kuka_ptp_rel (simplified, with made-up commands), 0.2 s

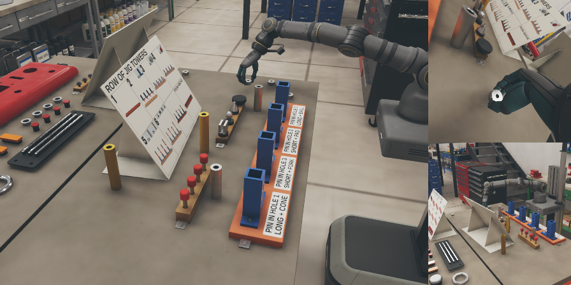R joints -2 70 -51 39 84 74 -79, 667 -53 925, 0 0 -100, 71 71 0, 22, tips 12 21 104, 19 55 105, 3 55 105. Torso joints 531. Base. Camera 421 1298 1521, 23 -81 -54, -96 -27 0

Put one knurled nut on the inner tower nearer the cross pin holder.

PTP_REL {A1 -6.69, A2 -5.50, A3 -0.73, A4 9.47, A5 -1.34, A6 -1.14, A7 -1.15}
GRIP(7.1)
